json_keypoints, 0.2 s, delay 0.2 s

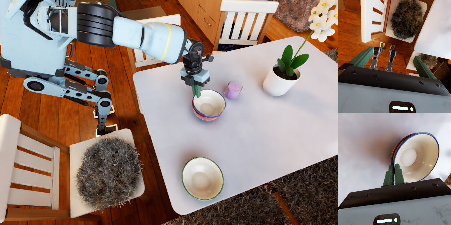R 573 -558 814, 14 -24 -96, 48 -83 28, 5. L 426 -71 1056, 0 0 -100, 0 -100 0, 110. Camera 304 -981 1391, 18 53 -83, 95 -32 0
{"right": {"points": [556.0, -529.1, 928.8, 567.4, -547.4, 810.1, 579.3, -568.2, 817.1]}, "left": {"points": [426.4, -71.3, 1175.7, 426.5, -136.3, 1055.7, 426.3, -6.3, 1055.6]}}

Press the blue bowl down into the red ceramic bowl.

{"right": {"points": [555.1, -528.5, 926.2, 568.0, -549.3, 808.3, 577.6, -566.0, 814.0]}}
